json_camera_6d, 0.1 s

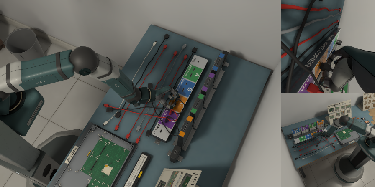R 173 47 1505, 76 61 22, 51 -78 37, 8, tips 19 30 107, 22 61 107, 6 45 63. Base. Camera 1431, -7 -44 -89
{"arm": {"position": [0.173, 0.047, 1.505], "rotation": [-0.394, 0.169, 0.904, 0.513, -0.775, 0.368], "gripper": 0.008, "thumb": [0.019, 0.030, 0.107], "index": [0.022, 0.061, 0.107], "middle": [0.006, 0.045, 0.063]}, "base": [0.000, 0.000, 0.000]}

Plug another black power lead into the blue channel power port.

{"arm": {"position": [0.176, 0.049, 1.504], "rotation": [-0.393, 0.169, 0.904, 0.515, -0.774, 0.368], "gripper": 0.000, "thumb": [0.023, 0.049, 0.097], "index": [0.021, 0.044, 0.098], "middle": [0.007, 0.045, 0.063]}, "base": [0.000, 0.000, -0.001]}
